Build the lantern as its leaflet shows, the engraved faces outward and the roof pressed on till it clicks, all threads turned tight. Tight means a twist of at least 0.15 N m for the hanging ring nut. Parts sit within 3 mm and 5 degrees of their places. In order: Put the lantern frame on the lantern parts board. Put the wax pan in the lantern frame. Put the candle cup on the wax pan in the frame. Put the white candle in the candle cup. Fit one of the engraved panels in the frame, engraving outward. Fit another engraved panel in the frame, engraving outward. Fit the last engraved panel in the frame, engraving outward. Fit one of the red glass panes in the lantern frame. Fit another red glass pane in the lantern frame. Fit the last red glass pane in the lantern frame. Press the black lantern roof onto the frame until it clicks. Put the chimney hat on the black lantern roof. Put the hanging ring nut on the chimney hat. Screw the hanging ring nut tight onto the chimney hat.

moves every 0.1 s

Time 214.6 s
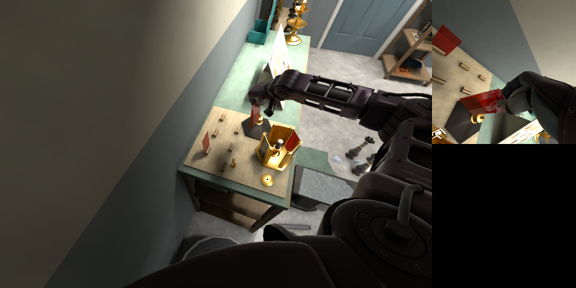C556 R544616373522594526427498568000t513536603i519545605m506544605r492534548l482534544e596560299 E482556

R534487484499503500500
R524491485499503499500
R516494488499503498500r499501500
R508497492
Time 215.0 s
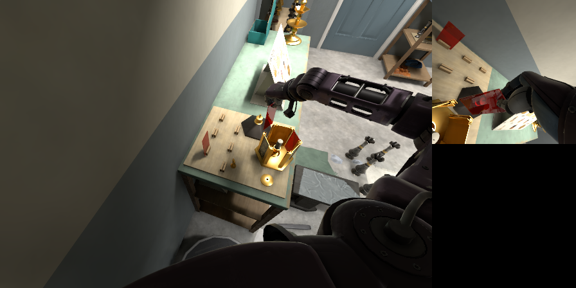C556 R555612368523594525429499571000t513536603i519545605m506544605r492535547l482535543e603556291 E482556

R503499496500501499500
hold
hold
hold
hold
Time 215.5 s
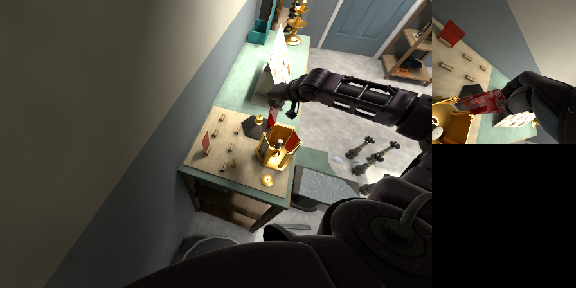C556 R556611367524594524430500571000t513536603i519545605m506544605r491536547l482535543e604556290 E482556

R499500499500499499500
R499501499500498499500
R499501499500498500500t503532479i496481490m498482488
R499501499500498500500
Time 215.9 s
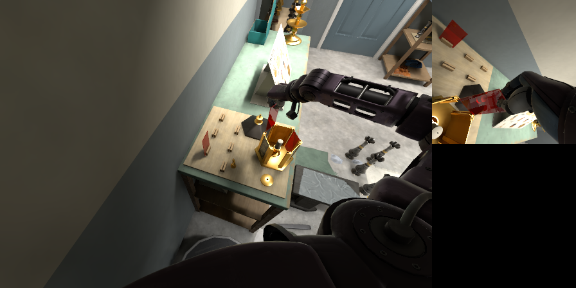C556 R556612367524594525428500570000t513536603i519545605m505544605r491536547l482535543e604556290 E482556

R499502499500498500500
R499503499500498500500
R499504499
R499504499
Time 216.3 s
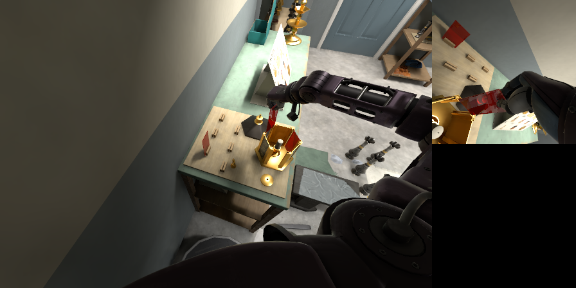C556 R556614367524594525427500568000t513536603i520544605m505544605r491536547l482535543e604556290 E482556

R499505499
R499505499
R499505499
R499499499
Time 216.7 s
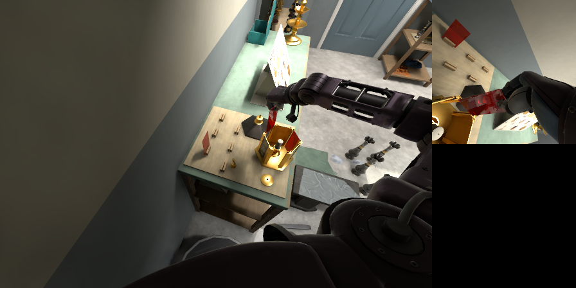C556 R556615367523594526427500568000t512536603i520544605m505544605r491536547l482535543e604557291 E482556

hold
hold
hold
hold
hold
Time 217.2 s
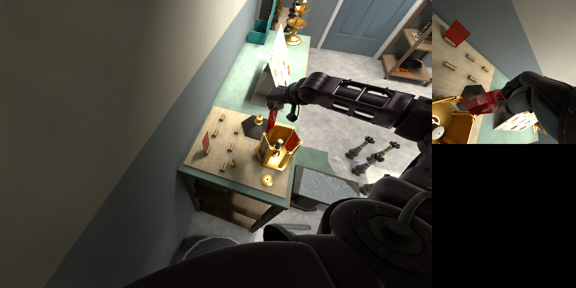C556 R556614367523594525427500568000t512536603i520544605m505544605r491536547l482535543e604556290 E482556

R498496500
R499493500
R499492499
R499493499500500499500
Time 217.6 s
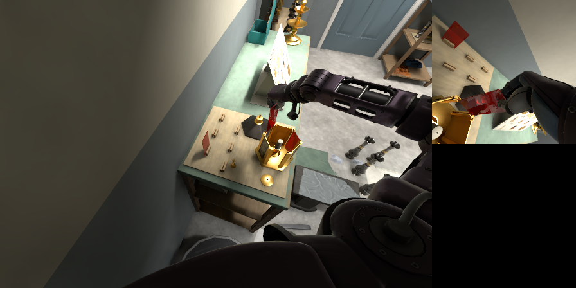C556 R556612367524594525427500568000t512536603i520544605m505544605r491536547l482535543e604556290 E482556

R499495499
hold
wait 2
R499500499
R498501500500501500500
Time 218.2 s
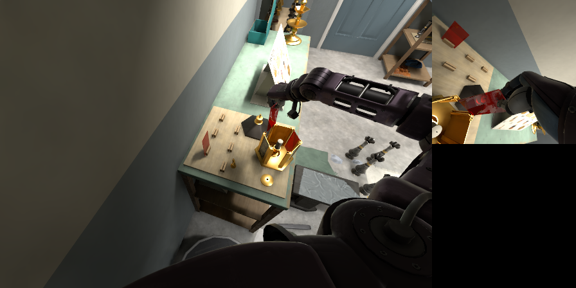C556 R556611367524594525427501568000t512536603i520544605m505544605r491536547l482535543e604556290 E482556

R498502500
R498502501500502500500t504532480i495482490m498482487
R498502501501502500500
R498503500501502500500
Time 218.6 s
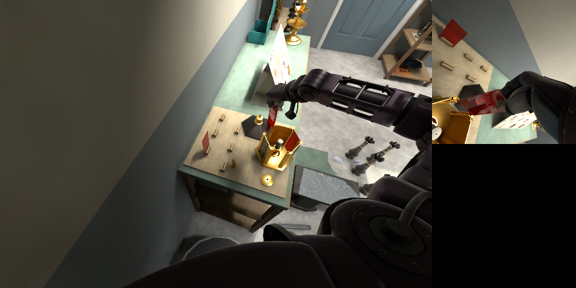C556 R556613367525594525429500570000t512536603i520544605m506544604r491536547l482535543e603556291 E482556

R498504499
R499504499
R499504500
R499505499
